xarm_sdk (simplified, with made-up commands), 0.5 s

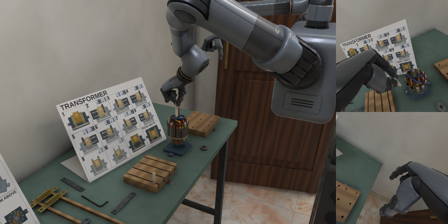R 499 -389 316, 0 0 -100, 99 -15 0, 50, tips 16 1 124, 28 91 126, 6 44 75, -13 40 66. L 478 49 246, -3 -24 -97, -100 -6 5, 0, tips 16 -38 123, 24 -52 125, 6 -45 63, -14 -43 56. Base. Camera 16 1016 704, 41 -81 -42, -89 -46 0
right.set_servo_cartesian([498.6, -388.9, 316.4, -179.9, 0.0, 81.3])
right.set_gripper_position(445)
right.move_thumb(16.2, 0.9, 123.9)
right.move_index(27.6, 91.3, 125.7)
right.move_middle(5.6, 44.0, 74.8)
right.move_ring(-13.1, 40.4, 66.4)
left.set_servo_cartesian([478.3, 48.6, 245.5, 177.1, -13.9, -85.9])
left.set_gripper_position(0)
left.move_thumb(15.9, -38.1, 123.0)
left.move_index(23.9, -52.4, 124.9)
left.move_middle(5.6, -45.1, 63.3)
left.move_ring(-13.5, -42.6, 56.4)
base.move(0.0, 0.0, 0.0)

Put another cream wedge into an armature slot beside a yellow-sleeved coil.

right.set_servo_cartesian([498.8, -389.0, 316.5, -179.9, 0.0, 81.2])
right.set_gripper_position(443)
right.move_thumb(16.3, 1.3, 123.9)
right.move_index(27.5, 91.5, 125.6)
right.move_middle(5.6, 44.1, 74.8)
right.move_ring(-13.2, 40.1, 66.2)
left.set_servo_cartesian([476.2, 17.2, 214.0, 176.9, -14.4, -102.8])
left.move_thumb(18.4, -45.1, 120.9)
left.move_index(22.9, -44.3, 121.8)
left.move_ring(-13.4, -42.7, 56.3)
